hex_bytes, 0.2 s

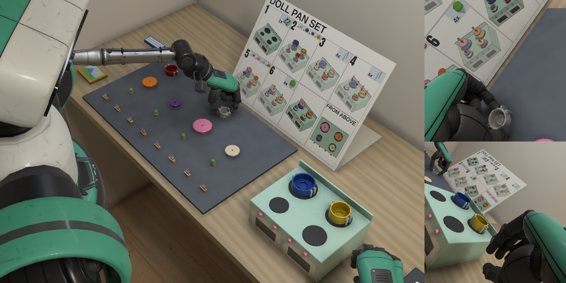R 273 892 536, 4 86 50, 7 -50 86, 12, tips 15 33 124, 21 60 125, 4 61 125, -12 61 122, -28 63 109. L 37 1002 1103, 1 100 0, -97 1 -26, 14, tips 15 -27 124, 15 -66 125, 6 -44 67, -10 -40 60, -21 -39 54. Base. Camera 1029, 0 71 70, 100 0 0

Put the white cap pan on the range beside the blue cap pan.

800800800800800800DF98008008008008008008008008008008008008008008008227FF75F800800800FF980080080080580F7FE8018007EF8017FB7EF7FC7F37F4800800800
